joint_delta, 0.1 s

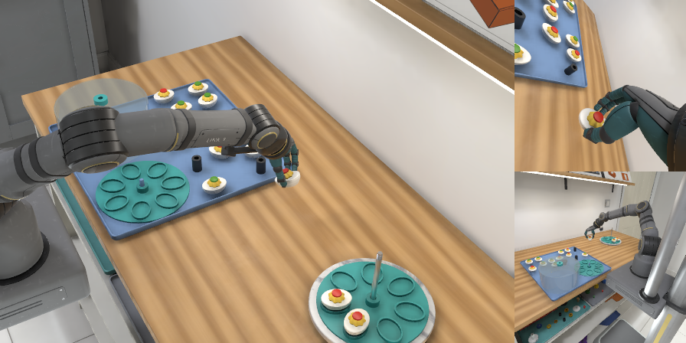R joints 51 52 54 84 -25 30 -47, 611 -67 108, 14 -15 -98, 75 66 1, 33, tips 13 15 105, 20 61 106, 6 60 106. Torso joints 588. Base. Camera 29 -991 1021, 37 67 -64, 88 -48 0

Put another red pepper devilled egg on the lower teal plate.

R538500469478508497512496t500502500i500500500m500499499 B500500500
